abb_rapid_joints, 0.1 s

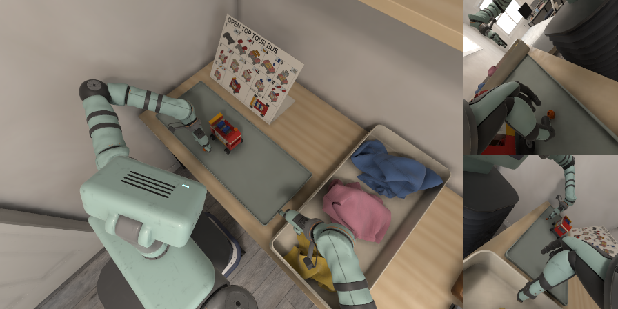R joints 66 94 -48 130 137 -65 -21, 392 -201 135, 0 0 -100, 7 100 0, 53, tips 13 -5 105, 13 84 105, 5 36 62. L joints 77 96 -85 123 140 -48 -58, 393 255 27, 0 -2 -100, 0 100 -2, 15, tips 14 -20 91, 14 -58 91, 5 -37 62. Torso joints 154. Base. Camera 227 -146 897, 24 31 -92, 72 -69 -4
T_ROB_R: MoveAbsJ [66.5,93.5,-47.5,130.2,137.1,-64.7,-20.9], vmax, fine, tool0;
T_ROB_R: g_MoveTo 52.7;
T_ROB_R: Set_thumb [12.9,-5.3,104.8];
T_ROB_R: Set_index [13.1,83.5,105.0];
T_ROB_R: Set_middle [5.2,36.4,62.1];
T_ROB_L: MoveAbsJ [77.3,96.0,-85.2,122.8,139.5,-47.6,-58.2], vmax, fine, tool0;
T_ROB_L: g_MoveTo 14.7;
T_ROB_L: Set_thumb [14.1,-20.4,90.6];
T_ROB_L: Set_index [14.1,-58.4,91.4];
T_ROB_L: Set_middle [5.4,-36.9,62.1];
Set_torso [154.2];
Set_base [0.0,0.0,0.0];

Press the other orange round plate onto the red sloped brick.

T_ROB_R: Set_thumb [13.0,-4.6,105.3];
T_ROB_R: Set_index [12.7,84.2,105.6];
T_ROB_R: Set_middle [5.2,36.4,62.2];
T_ROB_L: MoveAbsJ [75.3,94.3,-85.7,121.8,138.1,-45.8,-60.0], vmax, fine, tool0;
T_ROB_L: g_MoveTo 14.8;
T_ROB_L: Set_thumb [14.5,-20.3,91.2];
T_ROB_L: Set_index [14.1,-58.6,91.6];
T_ROB_L: Set_middle [5.4,-36.8,61.3];
